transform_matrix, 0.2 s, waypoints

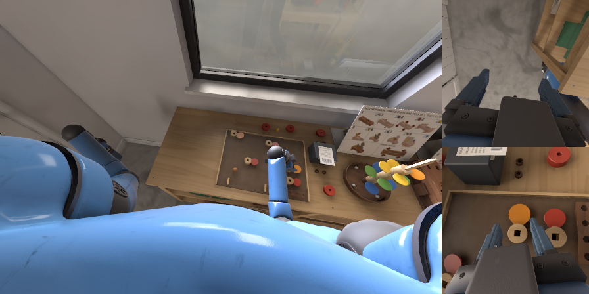R 461 -347 865, 14 -65 -74, -98 -21 0, 53. L 341 659 917, 0 0 -100, 0 -100 0, 94. Base. Camera 94 10 1650, 47 7 -88, 15 -99 0
right matrix: 0.154 -0.978 0.139 0.461 -0.727 -0.207 -0.655 -0.347 0.669 0.000 -0.743 0.865; gripper: 0.053
left matrix: 1.000 0.000 0.000 0.341 0.000 -1.000 0.000 0.659 0.000 0.000 -1.000 0.917; gripper: 0.094
base: 0.000 0.000 0.000

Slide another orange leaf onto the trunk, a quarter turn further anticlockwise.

right matrix: 0.155 -0.978 0.139 0.462 -0.728 -0.208 -0.654 -0.348 0.668 0.000 -0.744 0.843
